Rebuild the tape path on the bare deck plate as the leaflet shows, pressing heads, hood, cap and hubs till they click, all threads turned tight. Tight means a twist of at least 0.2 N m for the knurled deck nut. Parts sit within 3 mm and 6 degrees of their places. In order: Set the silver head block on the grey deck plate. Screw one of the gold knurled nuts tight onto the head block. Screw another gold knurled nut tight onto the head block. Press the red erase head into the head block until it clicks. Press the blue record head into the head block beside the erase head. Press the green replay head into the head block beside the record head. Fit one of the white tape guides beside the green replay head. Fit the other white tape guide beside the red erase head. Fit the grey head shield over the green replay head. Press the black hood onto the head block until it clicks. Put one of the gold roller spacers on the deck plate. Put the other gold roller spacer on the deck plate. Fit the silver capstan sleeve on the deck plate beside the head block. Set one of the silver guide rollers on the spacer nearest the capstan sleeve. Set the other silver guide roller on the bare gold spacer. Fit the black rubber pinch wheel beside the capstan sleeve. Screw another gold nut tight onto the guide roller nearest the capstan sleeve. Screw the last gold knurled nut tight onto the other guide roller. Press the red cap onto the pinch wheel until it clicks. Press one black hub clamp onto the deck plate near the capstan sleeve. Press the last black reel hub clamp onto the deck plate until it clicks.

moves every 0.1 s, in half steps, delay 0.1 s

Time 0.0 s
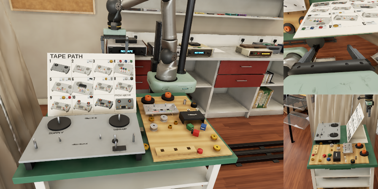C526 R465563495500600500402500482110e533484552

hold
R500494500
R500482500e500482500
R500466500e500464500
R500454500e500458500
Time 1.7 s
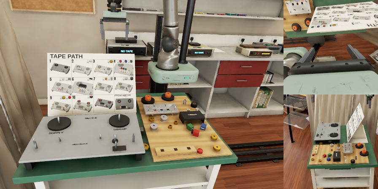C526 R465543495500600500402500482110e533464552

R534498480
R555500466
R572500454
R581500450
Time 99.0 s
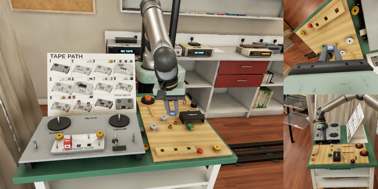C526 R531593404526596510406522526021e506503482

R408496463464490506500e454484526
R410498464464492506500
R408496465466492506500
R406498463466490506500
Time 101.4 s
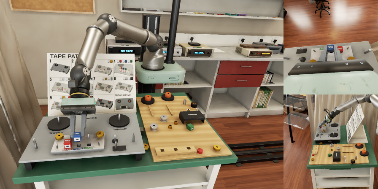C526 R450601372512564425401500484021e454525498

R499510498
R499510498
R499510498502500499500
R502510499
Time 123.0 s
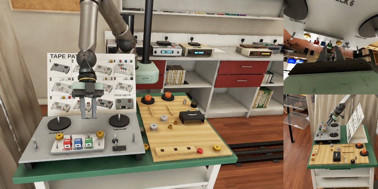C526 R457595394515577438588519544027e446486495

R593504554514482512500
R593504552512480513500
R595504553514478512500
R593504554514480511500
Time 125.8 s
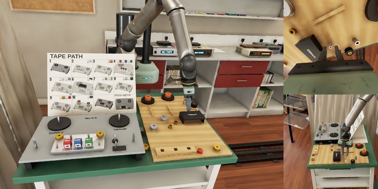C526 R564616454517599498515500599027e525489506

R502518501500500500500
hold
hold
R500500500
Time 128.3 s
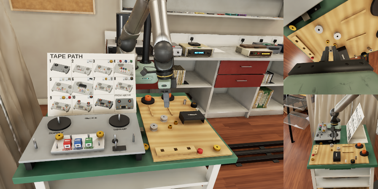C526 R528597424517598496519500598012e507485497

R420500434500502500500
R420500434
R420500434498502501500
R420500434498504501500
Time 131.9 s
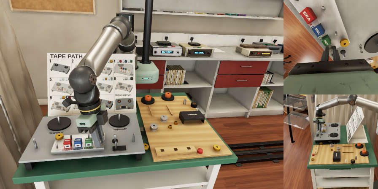C526 R468608374517598495525501597012e476525461

R500500500
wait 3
R500500500500500500510
R500500500500500500508
hold
hold
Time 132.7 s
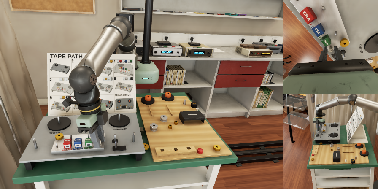C526 R468608374517598495525501597020e476525462

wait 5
R498500501
hold
hold
hold
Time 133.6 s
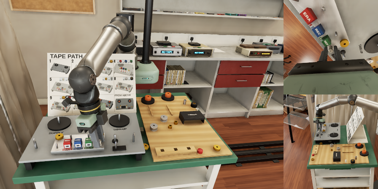C526 R468608374517598495525501597020e476525462

R500484500500498500507
R502466499
R506452505501500502500
R515452514501498502500
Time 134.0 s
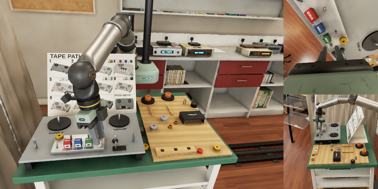C526 R468603374517598495525501597027e475523462

R541466534497492505500
R568486553497488509500
R583494561497486511500
R581498563497484511500
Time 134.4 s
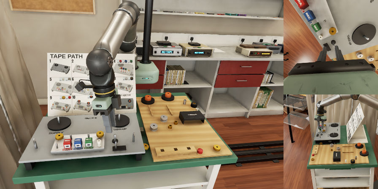C526 R479597382513599494518504598027e484510469

R581500563498484513500
R583500563498486513500
R583500561497486511500
R581500563497484511500
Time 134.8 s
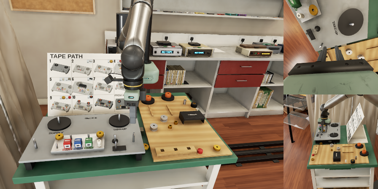C526 R498597397504600492506508600027e498498480

R581500563497484511500
R583500563499486511500
R583500561500486513500
R581500561500484513500
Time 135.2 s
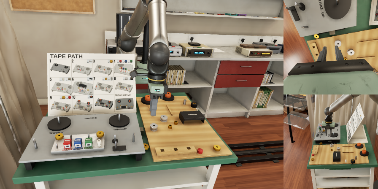C526 R518597412495599490492510599027e512490494

R581500563500484513500
R583502563500486513500
R583504563500486513500
R581506563502486512500
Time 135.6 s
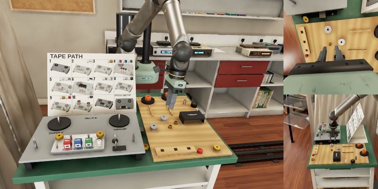C526 R535597425488599488481509598027e520488503

R581508563501486510500
R583512561500484513500
R581514561500484513500
R583518561502486512500
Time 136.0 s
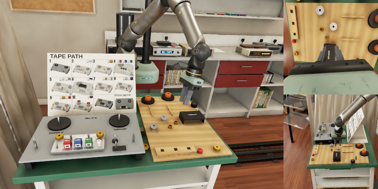C526 R555599441479597486467507594027e534490515

R581522561503486512500
R578526560502486512500
R573530557502488512500
R565534551503488510500
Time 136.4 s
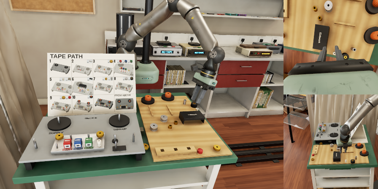C526 R571604453472595485458502591027e542495520

R538540530502492506500
R511538509
R498524501500498500500
hold
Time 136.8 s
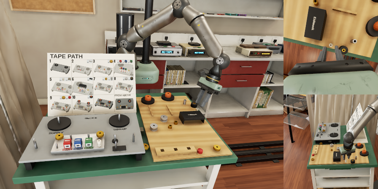C526 R578612458469594485454500589027e549502523

R500500500500500500500
hold
R498502499
R493514498
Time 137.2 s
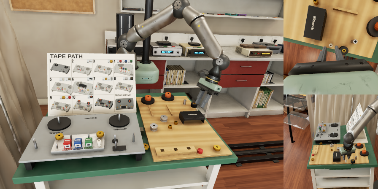C526 R578613458469594484453500588027e549503523

R488530495500502500500
R488536493
R489532493
R495518497
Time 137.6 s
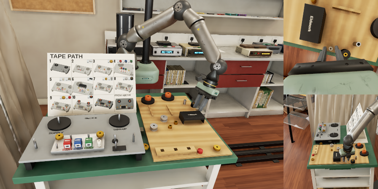C526 R575619457469594485454499589027e550505521

hold
hold
R500500500
R500500500500500500473
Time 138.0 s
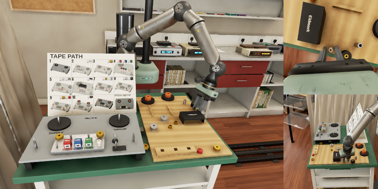C526 R575620457469594485454500589027e551506520

hold
hold
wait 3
R500484500
R500466500
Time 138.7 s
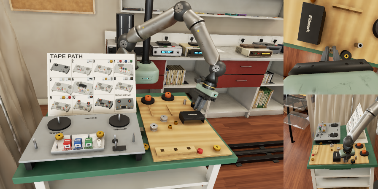C526 R575620457469594485454500589012e551506520

R498454499
R493450496
R471452481
R449458467500498500500
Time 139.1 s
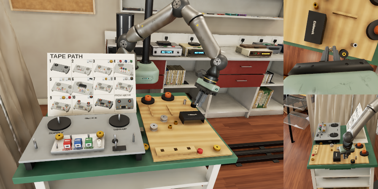C526 R573609456470594484454500589012e546499522

R431466456
R421472451
R416476448500498500500
R415478446
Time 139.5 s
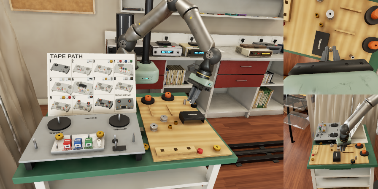C526 R557602446470594484453500588012e537492517

R415480446
R418482447498498501500
R416486448
R415488446500498500500
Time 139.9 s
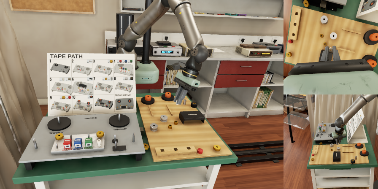C526 R541598435470594484452500588012e531489513

R415490446500498500500
R413492447
R413496447500498500500
R415498446
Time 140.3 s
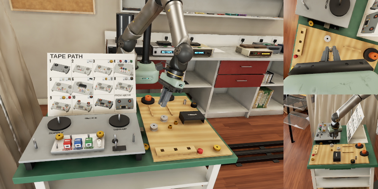C526 R521596423470594483451500587012e523488505

R415498446498498501500
R415500446498498501500
R415500446500498500500
R415500446500498500500
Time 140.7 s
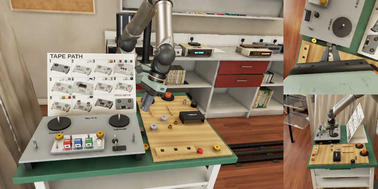C526 R502596411471594482450500586012e515490496

R416500448
R415500446500498500500
R413500447
R413500447498498501500
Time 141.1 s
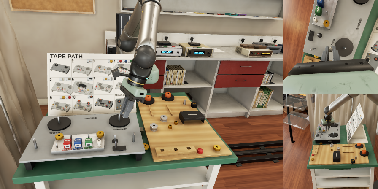C526 R483596399471594483448500586012e505494486

R415498446498496501500
R415498446
R415500446
R415500446498498501500
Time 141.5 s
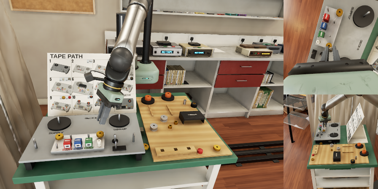C526 R461596385471594482447500585012e491502475

R413500447
R416502448500498500500
R420506449
R426510453498498499500
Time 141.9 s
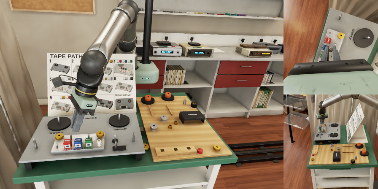C526 R444596375471594482446500584012e481510468

R449520469
R477526486
R496518493
R498506499
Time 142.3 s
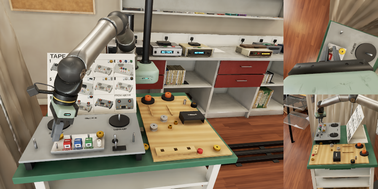C526 R433600367472594481445501583012e472521463

hold
hold
hold
R502504501502500501500
R502508501
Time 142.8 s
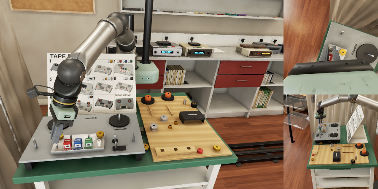C526 R433601368472594481445501583012e472521463

R500510500
R498510501
R500512500
R502512499
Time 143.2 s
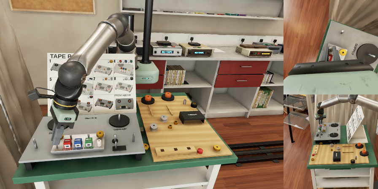C526 R433603368471594481445500583012e472522462

R500510500
R500510500
R500512500
R500512500
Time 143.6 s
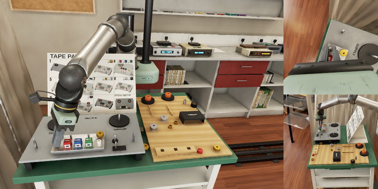C526 R433605368471594481445500583012e472523462

R500512500
R500510500
hold
hold
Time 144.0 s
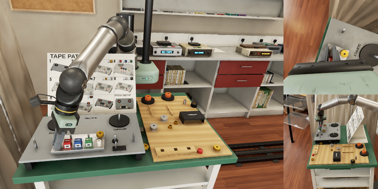C526 R433608368471594481445500583012e472524462

R500504500500500500510
R500504500500500500508
R500502500
hold
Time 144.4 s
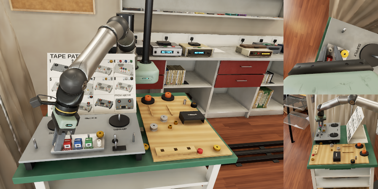C526 R433608368471594481445500583020e472525462

hold
hold
R501484502
R503466503
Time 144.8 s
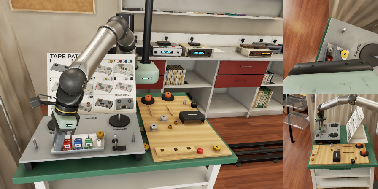C526 R433607368471594481445500583020e472524462

R507454504
R515452508
R540462522501506502500
R567476536499512504500
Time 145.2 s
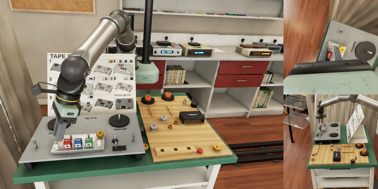C526 R438597370471594482447500584020e476516465

R584488544500514506500
R585494548500516506500
R587500547499518504500
R589500547499516504500
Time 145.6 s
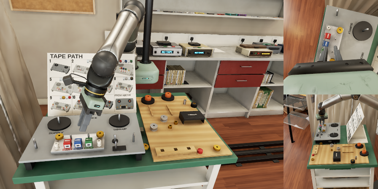C526 R457595381465592485457499590020e493507472

R588500549500516506500
R588500549498516507500
R589502547498516507500
R587504547498516507500
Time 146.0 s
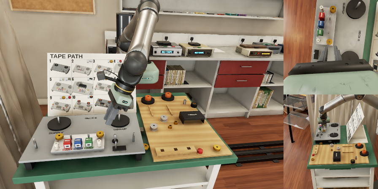C526 R477596392458590488469499595020e509503480

R587510547498516507500
R587514547498516507500
R587524545498514507500
R583534546498514507500
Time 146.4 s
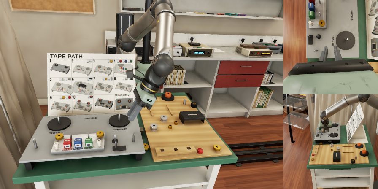C526 R494598401453588490479500598020e520504486

R573542543497514505500
R561546536497512505500
R530544522
R502538508501502502500
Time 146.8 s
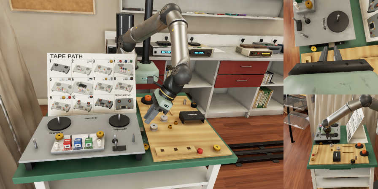C526 R509607410449585493488501599020e532510491

R494522502500502500500
hold
R500500500
hold
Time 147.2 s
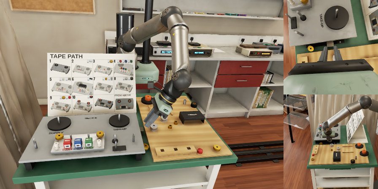C526 R508611410448585494489501599020e534513490

hold
hold
R500500500500500500520
hold
hold
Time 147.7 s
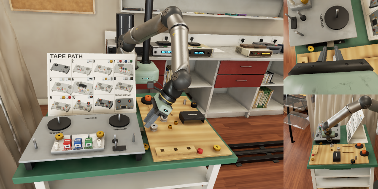C526 R508611410448585494489501599039e534513490

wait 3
R498506499501502498500
R493512496501502496500
R486520496501502498500
R485524498
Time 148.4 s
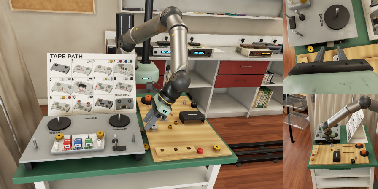C526 R507613409450586494490501599040e533513489

R485526498
R485526498
R485524498
R487522500
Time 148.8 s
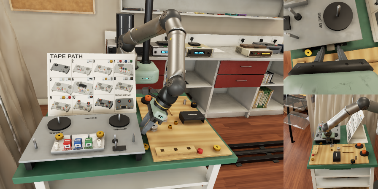C526 R504618409450586495490500600040e532516486

hold
R498504501
R500500500
hold
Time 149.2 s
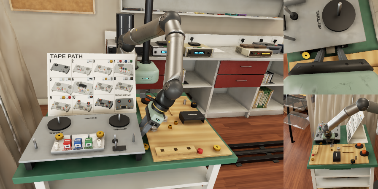C526 R502621409450586495490500600040e532517485

R500500500500500500475
R500500500
hold
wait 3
R511490501
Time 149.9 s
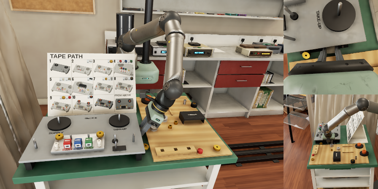C526 R502621409450586495490500600026e532517485

R524478503
R533466505
R535456504500498500500
R541446498500492500500
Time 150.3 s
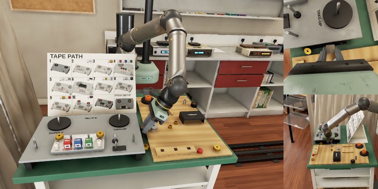C526 R506617410450586495490500600026e533515487

R549444490500484500500
R565462481499476498500
R575492480500470500500
R567522480500474500500
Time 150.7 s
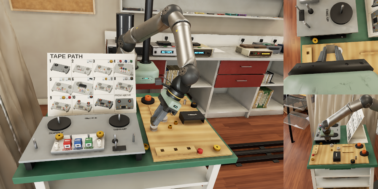C526 R520606407452587488476501597026e536512492

R550542485500480500500
R524544491
R508536498
R502520499
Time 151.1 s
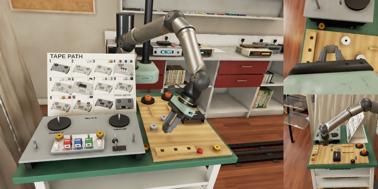C526 R529613404453587482464500593026e538517491

hold
R500500500500498500500
hold
hold
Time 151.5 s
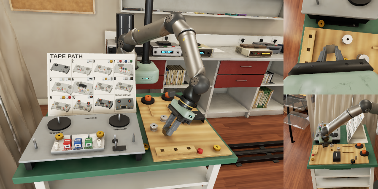C526 R529616404454587482464500593026e539519490

hold
R500504500500502500500
R500508500
R498510501
R499512502
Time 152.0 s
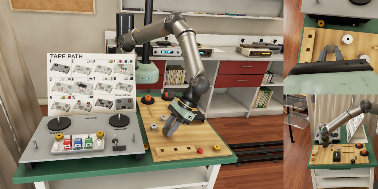C526 R529617404454587482464500593026e539519490

R501512502
R502512499
R500508500
hold
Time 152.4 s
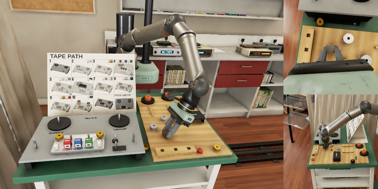C526 R529620404453587482464500593026e539521490

hold
R500502500500500500510
R500502500500500500507
hold
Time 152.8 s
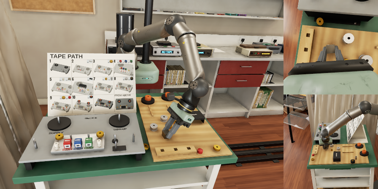C526 R529620404453587482464500593028e539521490

hold
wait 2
R502484499500500500507
R504468501
R507458502
